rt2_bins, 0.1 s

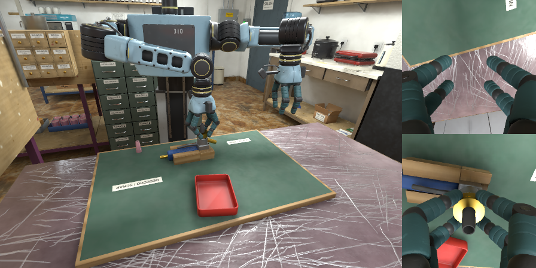R 372 128 106, -1 2 -100, -46 89 2, 14, tips 20 -15 129, 19 16 129, -19 15 129, -19 -15 129. L 368 393 200, 0 8 -100, -100 0 0, 41, tips 19 29 131, 19 -29 131, -19 -29 131, -19 29 131. Base. Camera 1004 107 435, -88 2 -47, 2 100 1

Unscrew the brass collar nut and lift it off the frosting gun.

0 128 128 128 128 127 150 255 128 128 128 128 128 128 128 128 128 128 128 128 128 128 128 128 128 128 159 128 128 128 128 128 128 128 128 128 128 128 128 128 128 128
